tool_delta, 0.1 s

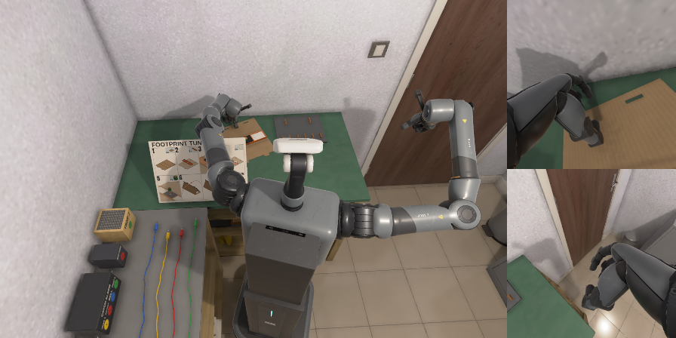R 613 841 863, -39 86 32, 89 26 38, 17, tips 17 23 107, 26 69 109, 6 44 75, -13 40 66. L -142 1150 1226, 8 100 -1, 56 -5 -83, 29, tips 17 -15 108, 27 -78 109, 6 -43 75, -13 -40 67. Base. Camera 2026, -1 79 61, 100 2 0

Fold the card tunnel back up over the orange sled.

R546469537525527512501t500499500i500499500m500500500r500500500 L500500500500500500499t500500500i500500499m500500500r500500500 B500500500
